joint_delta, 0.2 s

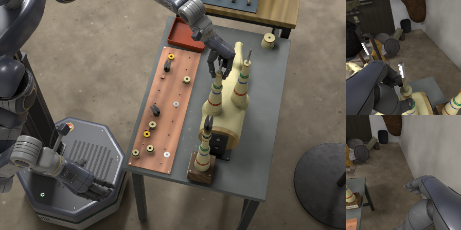R joints 100 42 -48 132 67 -100 41, 351 -337 442, 25 43 -87, 87 -50 0, 96, tips 15 -12 123, 21 106 124, 4 106 125, -13 107 122, -28 104 102. L joints 41 67 -69 85 56 -61 52, 626 121 395, 7 -48 -87, -99 -10 -2, 10, tips 16 -27 124, 17 -60 126, 7 -45 63, -10 -43 56, -22 -42 51. Torso joints 679. Base. Camera 685 -826 1847, -11 46 -88, 97 25 1

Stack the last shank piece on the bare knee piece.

R500500500501500500501500 L517499506503513496481503t500503500i500497500m500500500r500500500l501501500 B500500500
